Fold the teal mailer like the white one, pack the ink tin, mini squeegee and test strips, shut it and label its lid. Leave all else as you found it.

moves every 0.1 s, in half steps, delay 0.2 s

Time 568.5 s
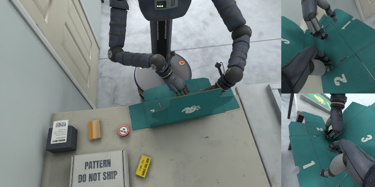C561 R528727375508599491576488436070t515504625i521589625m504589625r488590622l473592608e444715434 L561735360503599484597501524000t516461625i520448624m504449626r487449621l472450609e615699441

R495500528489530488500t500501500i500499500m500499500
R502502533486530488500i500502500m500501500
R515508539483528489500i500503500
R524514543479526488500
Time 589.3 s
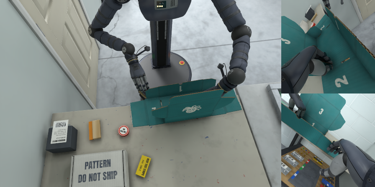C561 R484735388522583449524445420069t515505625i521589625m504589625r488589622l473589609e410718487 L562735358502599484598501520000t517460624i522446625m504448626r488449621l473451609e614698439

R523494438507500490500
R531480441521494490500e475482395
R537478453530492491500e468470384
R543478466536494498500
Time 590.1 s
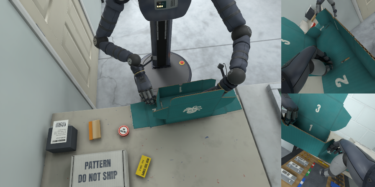C561 R497733371530589466518460410068t515505625i520587625m504589625r488589622l473589609e420719457 L562735358502599484598501521000t517460624i522446625m504448626r488449621l473451609e614698439

hold
hold
R502504494
R502504497t500502500i500497500m500496500r500496500l500497500
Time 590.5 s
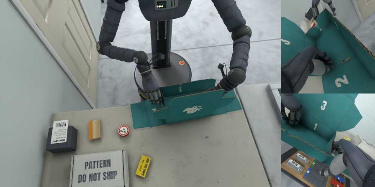C561 R502731372524594478520473406069t515505625i521589625m504589625r488589622l473589609e424718451 L562735358502599484598501521000t517460624i522446625m504448626r488449621l473451609e614698439

R506506509502500504500t500510500i500489500m500488500r500488500l500490500
R508508517505500506500i500488500m500488500r500488500l500491500
R515504503507500507500t500509500i500488500m500488500r500488500l500494499
R520498482506500509500t500509500i500488500m500488500r500488500l500492499
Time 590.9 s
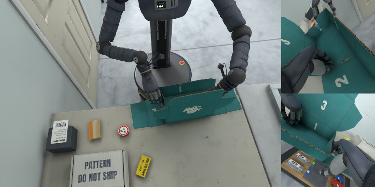C561 R502732373523595478520474406057t515510625i521584626m504581625r488581622l473581611e424719451 L562735358502599484598501521000t517460624i522446625m504448626r488449621l473451609e614698439

R522496471506500509500t500510500i500488500m500488500r500488500l500490500
R524494473506500509500t500510500i500488500m500488500r500488500l500490500
R523494477506500509500t500512500i501489500m500494500r500494500l500490500
R524494483506502509500t500499500i501494500m500495500r500496500l500495500
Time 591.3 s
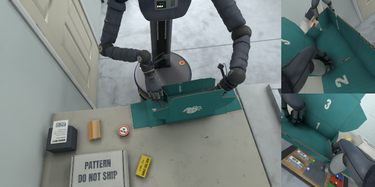C561 R505731371517597482521479405031t515521625i520569626m504566626r488566622l473571610e430718444 L562735358502599484598501521000t517460624i522446625m504448626r488449621l473451609e614698439

R524494490504504508500t502508498i500498499m500499499r500496500l500493500
R521496495504504508500t503515496i500497498m500498499
R518498498504504508500t504525493i499494497m500497498
R517496497503504507500i500492497
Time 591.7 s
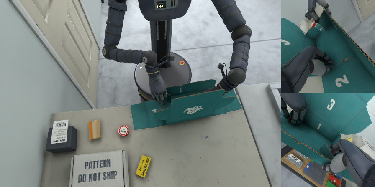C561 R509729369511598486521484404024t514522625i521563625m504561625r488560622l473562610e437717439 L562735358502599484598501521000t517460624i521446625m504448626r488449621l473451609e614698439

R516496499501504506500t502517495i500490497m500495499r500498500l500498500
R513498499502504504500t501509498i500491498
R513500499t501507498r500497500l500497500
R514500500502502501500t502510497i499491497m500496499r500497500l500497500
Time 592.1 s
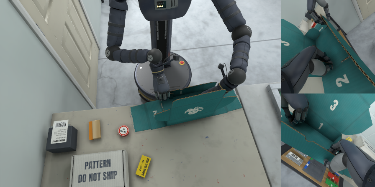C561 R512729370505599487519487403004t515538621i521557623m504556624r488557622l473559610e441717437 L563735358502599484598501521000t517460624i521446625m504449626r488450621l473452609e614698439

R514500500501502503500i499492498r500496500l500497500
R516500501501502503500t504510497i500493498
R515500503502502501500t504508498i500496499m500498500l500498500
R515500503503500502500t504505499i500498499m500499500
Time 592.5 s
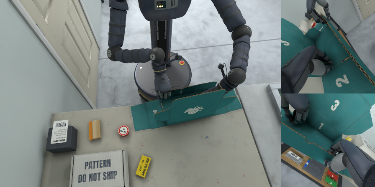C561 R513728371504599488517488402003t513536622i520555624m504554624r488554622l472556610e443717436 L563735358503599484598501521000t517460624i521447625m504449626r488450621l473452609e614698439

R515500506503500502500t504502500i500499500
R513502506502502501500t503501500i501500500m501500500
Rt502500500i500501500m500501500
Rt501500500i500501500
